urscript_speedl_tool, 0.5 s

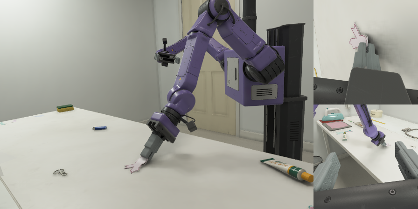R 57 17 1221, 9 8 -99, -97 -23 -11, 94. L -49 282 668, -57 67 -48, 51 74 43, 3. Camera 1055, -1 20 98, 100 7 0

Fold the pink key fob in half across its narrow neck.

speedl(in_tool([0.000, 0.000, 0.000, 0.00, 0.00, 0.00]), a=5) # right
rq_move(0) # right
speedl(in_tool([0.000, 0.001, -0.007, 0.02, -0.01, -0.01]), a=5) # left
rq_move(193) # left
